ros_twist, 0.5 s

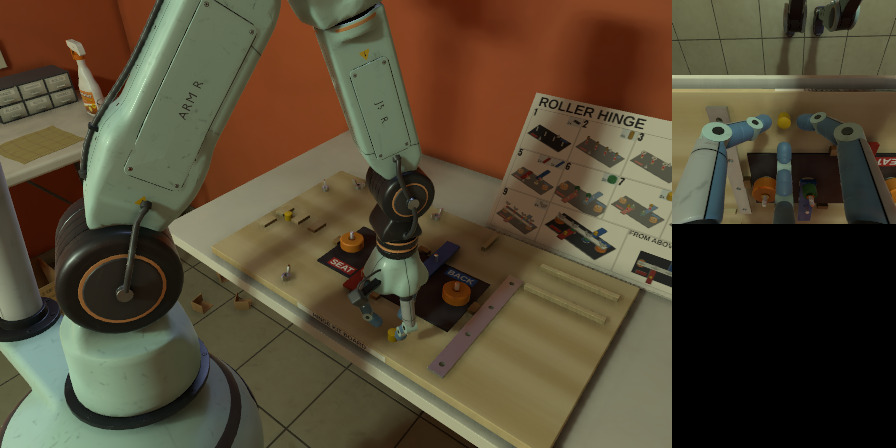R 294 -147 61, 0 0 -100, 53 85 0, 34, tips 0 -25 146, 22 12 146, -21 12 146. Base. Camera -188 -453 650, 62 54 -57, 64 -77 -4

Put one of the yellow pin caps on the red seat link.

twist: {linear: {x: 0.000, y: 0.000, z: -0.041}, angular: {x: 0.00, y: 0.00, z: 0.00}}
gripper: {position: 0.024}
thumb: {thumb_x: 0.000, thumb_y: 0.012, thumb_z: -0.002}
index: {index_x: -0.015, index_y: -0.007, index_z: -0.004}
middle: {middle_x: 0.014, middle_y: -0.010, middle_z: -0.004}
cmd_vel: {linear: {x: 0.000, y: 0.000}, angular: {z: 0.000}}
